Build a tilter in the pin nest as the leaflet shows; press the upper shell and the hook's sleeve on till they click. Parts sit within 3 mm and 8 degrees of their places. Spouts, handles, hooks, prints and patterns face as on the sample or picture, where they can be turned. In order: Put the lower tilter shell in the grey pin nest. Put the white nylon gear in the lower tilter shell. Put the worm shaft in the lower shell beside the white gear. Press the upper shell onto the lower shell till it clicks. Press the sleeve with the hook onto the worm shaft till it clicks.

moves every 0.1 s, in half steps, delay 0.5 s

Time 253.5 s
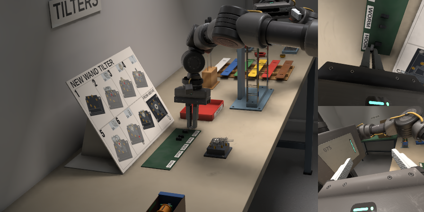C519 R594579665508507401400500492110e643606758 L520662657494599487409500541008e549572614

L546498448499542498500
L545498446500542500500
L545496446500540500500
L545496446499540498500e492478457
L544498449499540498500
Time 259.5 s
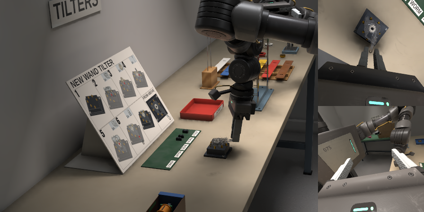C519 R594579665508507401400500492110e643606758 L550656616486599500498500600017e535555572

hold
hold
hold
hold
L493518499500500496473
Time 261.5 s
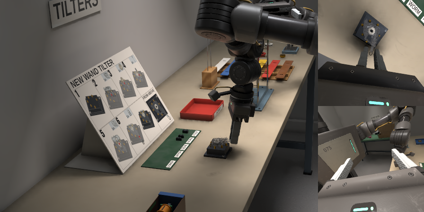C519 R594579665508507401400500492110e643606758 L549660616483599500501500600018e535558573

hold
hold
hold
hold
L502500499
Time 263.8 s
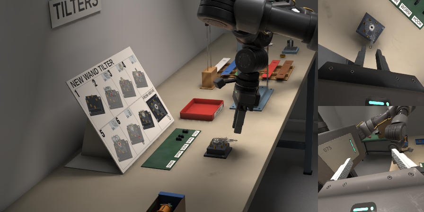C519 R594579665508507401400500492110e643607758 L552648616478597501501500600043e538547576

hold
hold
hold
hold
hold
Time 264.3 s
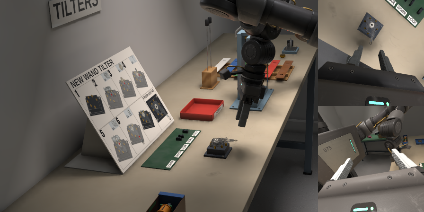C519 R594579665508507401400500492110e643607758 L554645616476597500501500600045e539545577

hold
hold
hold
hold
hold
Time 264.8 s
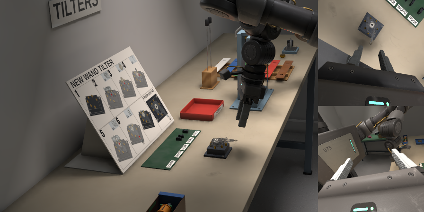C519 R594579665508507401400500492110e643606758 L554645616476597500501500600045e539545577

hold
hold
hold
hold
hold
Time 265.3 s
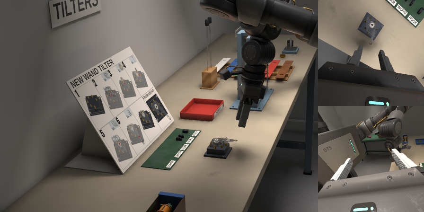C519 R594579665508507401400500492110e643606758 L554645616476597500501500600045e539545577

done
